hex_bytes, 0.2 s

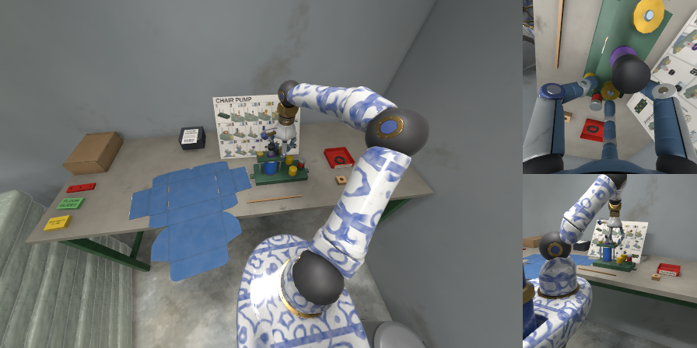R 88 520 540, -1 100 0, 2 0 100, 40, tips 0 -28 146, 24 14 146, -25 14 147. Base. Head -10 51. Camera 679, 0 78 62, 100 0 0

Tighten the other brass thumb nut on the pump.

800800800800800800C4F8008318007D07E78018487D57FC800800800800800
